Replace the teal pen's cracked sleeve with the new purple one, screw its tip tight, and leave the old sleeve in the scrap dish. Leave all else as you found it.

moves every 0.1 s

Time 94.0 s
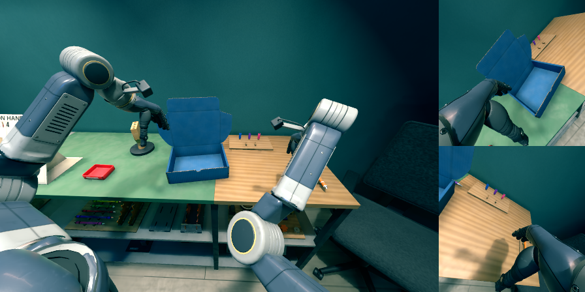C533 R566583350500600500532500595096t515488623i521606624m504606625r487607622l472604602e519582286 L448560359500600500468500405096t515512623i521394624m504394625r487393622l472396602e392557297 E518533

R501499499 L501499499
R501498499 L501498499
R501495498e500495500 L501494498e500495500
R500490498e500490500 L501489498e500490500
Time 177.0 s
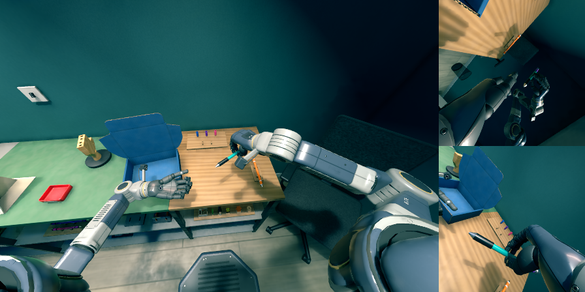C548 R518610341494597523443478579007t515534624i524555626m507557625r490543556l478542551e610585285 L467618319567426494426434487000t565405580i523420605m504416611r487422606l469432591e402621242 E495548

R487488493506477499500 L540503521
R475494494505476499500 L538503521
R465499495505476499500 L533503518
R460502495505477499500 L526502514
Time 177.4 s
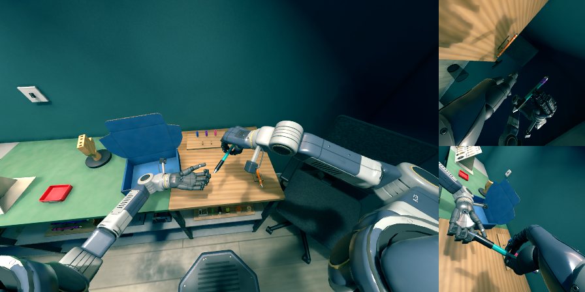C548 R508607339486595528419473551007t515534624i524556626m507557625r490543556l478542551e609580288 L484619328567426494426434487000t565405580i523420605m504416611r487422606l469432591e408623253 E495548

R459504494505477498500 L517500509
R460507495505479499500e479495525 L510500505
R467514497504485500500 L504500501
R476520499502492500500 L501499499
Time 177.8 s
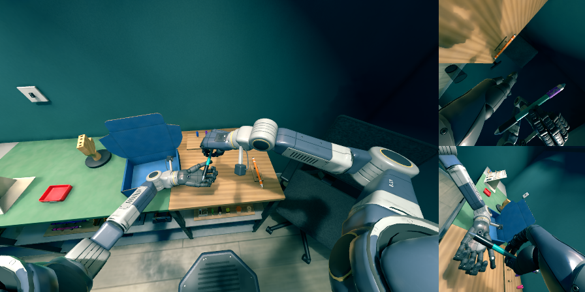C548 R491611338480594529407473523007t515534624i524556626m507557625r490543556l478542551e601579298 L490620331567426494426434487000t565405580i523420605m504416611r487422606l469432591e410623257 E495548

R484522500501497500500
R489522500
R494519500
R498517501
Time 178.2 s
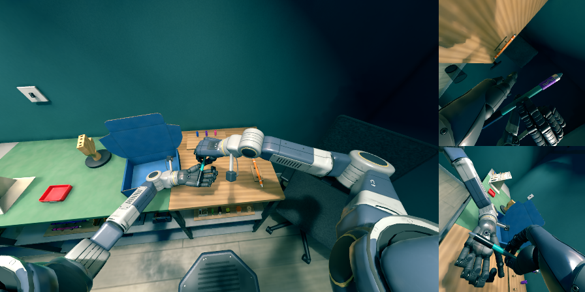C548 R486619339479594529406473520007t515534624i524556626m507557625r490543556l478542551e596585300 L490620331567426494426434487000t565405580i523420605m504416611r487422606l469432591e410623257 E495548

R502514501
R505513501t503512496m499494497
R505510501
R505507500e504500497
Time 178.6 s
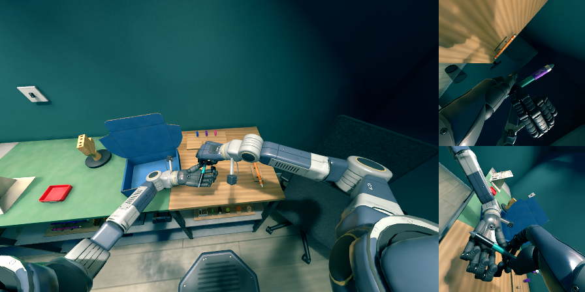C548 R487626340479593529406473520007t516534624i524556626m506556625r490543556l478542551e597588298 L490620331567426494426434487000t565405580i523420605m504416611r487422606l469432591e410623257 E495548

Re503497499
R501500499
hold
R500500499
hold
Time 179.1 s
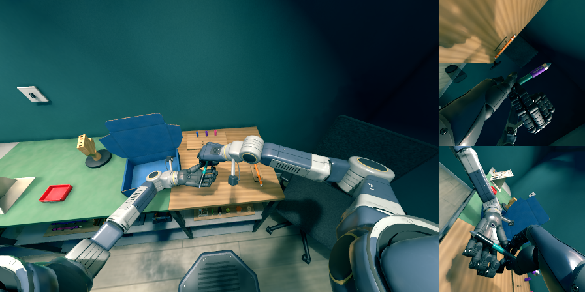C548 R488627340479593529406473520007t516534624i524556626m506556625r490543556l478542551e597588298 L490620331567426494426434487000t565405580i523420605m504416611r487422606l469432591e410623257 E495548

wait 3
L499500499
Rt501511497m500495498
hold
hold
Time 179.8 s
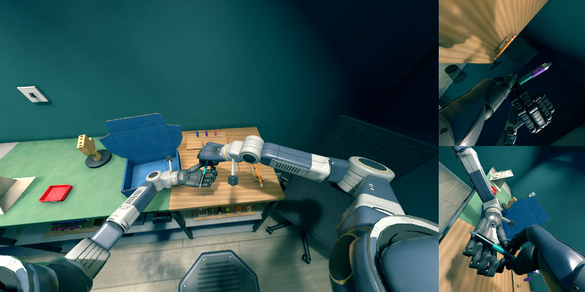C548 R488627340479593529406473520007t516534624i524556626m506556625r490543556l478542551e597588298 L490620331567426494426434487000t565405580i523420605m504416611r487422606l469432591e410623257 E495548

Li499513493m501515492r501514492l501510493
hold
Li500512492m500514492r500513492l501510493
Li500510491m500511490r500510490l501508492
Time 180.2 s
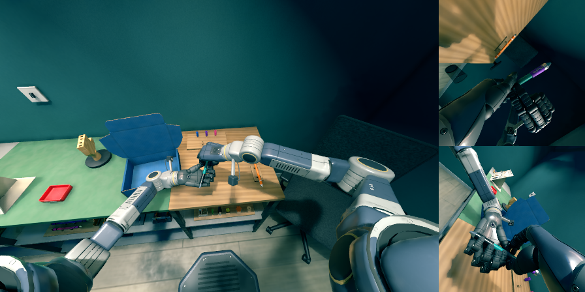C548 R488627340479593529406473520007t516534624i524556626m507556625r490543556l478542551e597588298 L490620331567426494426434487000t565405580i523434596m505432602r488437597l470443583e410623257 E495548

Li500509491m500510490r500509490l501507491
Li500508490m500508489r500508489l501506491
Li500506490m500507489r500506489l500504491
Li500506490m500507488r501506489l500504491
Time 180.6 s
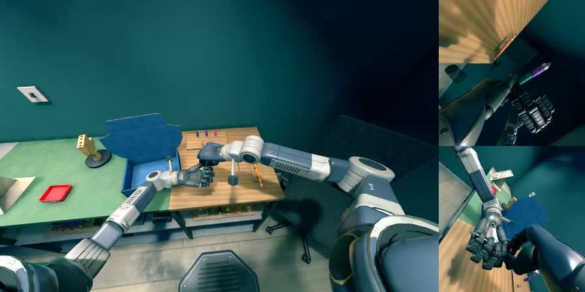C548 R488627340479593529406473520007t516534624i524556626m507556625r490543556l478542551e597588298 L490620331567426494426434487000t565405580i522444583m505444587r488447582l471451571e410623257 E495548

Li500506489m500507488r500506489l500504491
Li500506489m500506488r500506488l500504491
Li500504491m500504490r500504490l501500500
Lt499499499i500499500m500499500r500499500l501500500
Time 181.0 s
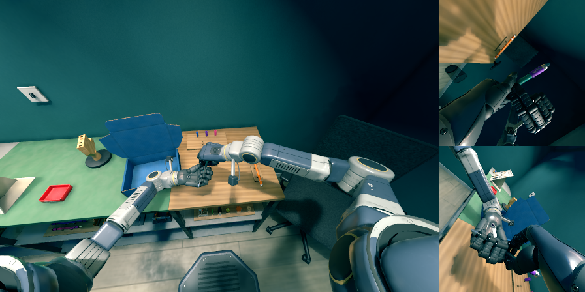C548 R488627340479593529406473520007t516534624i524556626m507556625r490543556l478542551e597588298 L490620331567426494426434487000t565405580i523450571m505450573r488454569l471455563e410623257 E495548

Lt497499499i500500499m500500499r500499500
Lt497498499l499500500
Lt495498499i500500499m500500498r500500499l499500499
Lt495498499i500500498m500500498r500500499
